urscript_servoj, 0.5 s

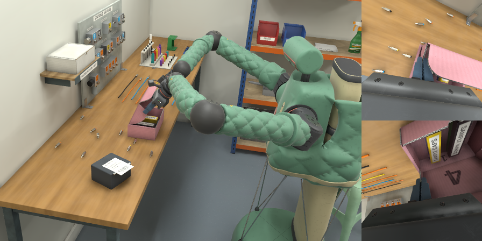R joints 107 40 -97 120 -117 84 90, 766 -87 147, 64 -5 -77, 12 99 3, 2. L joints 117 40 -108 120 67 -73 90, 771 98 149, 64 1 -77, 7 -100 4, 2. Torso joints 457. Base. Camera 460 1754 990, 8 -88 -46, -99 -12 6
servoj([1.8628, 0.6911, -1.6909, 2.0913, -2.0491, 1.4617, 1.5773]) # right
rq_move(251) # right
servoj([2.0350, 0.6988, -1.8894, 2.0894, 1.1635, -1.2758, 1.5625]) # left
rq_move(251) # left
set_torso([0.457])
set_base([0.000, 0.000, 0.0000])

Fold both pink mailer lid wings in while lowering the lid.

servoj([1.8080, 0.7053, -1.7977, 2.2588, -2.5377, 1.5026, 1.8121]) # right
rq_move(255) # right
servoj([1.9637, 0.7190, -1.9720, 2.2638, 0.6224, -1.3443, 1.8585]) # left
rq_move(255) # left
set_torso([0.459])
set_base([0.000, 0.000, -0.0002])
